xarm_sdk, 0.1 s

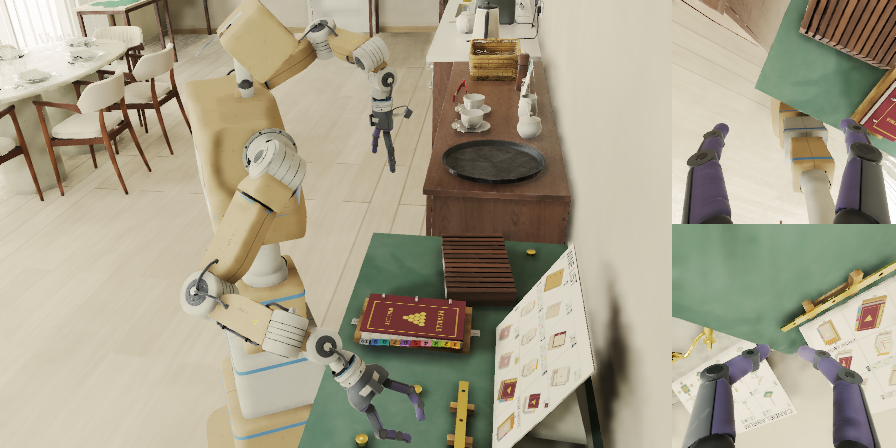R 163 -656 92, 60 -40 -69, 77 51 38, 32, tips 0 -25 146, 0 24 146. L 394 111 304, 0 0 -100, 0 -100 0, 126, tips 0 75 146, 0 -74 147. Base. Camera -166 -1446 1007, 22 85 -48, 96 -28 -6
right.set_servo_cartesian([163.2, -656.5, 92.5, 151.4, 38.0, 105.0])
right.set_gripper_position(216)
right.move_thumb(0.0, -24.5, 145.7)
right.move_index(0.0, 24.1, 146.2)
left.set_servo_cartesian([394.0, 110.8, 303.7, -179.9, 0.1, 0.0])
left.set_gripper_position(850)
left.move_thumb(0.0, 74.6, 146.0)
left.move_index(0.0, -74.1, 146.5)
base.move(0.0, 0.0, 0.0)

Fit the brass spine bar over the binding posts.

right.set_servo_cartesian([178.8, -648.0, 92.0, 164.0, 38.8, 121.9])
right.set_gripper_position(214)
right.move_thumb(0.0, -24.6, 145.7)
right.move_index(0.0, 24.2, 146.2)
left.set_servo_cartesian([393.9, 110.8, 303.8, -180.0, 0.2, 0.0])
base.move(0.0, -0.1, 0.0)
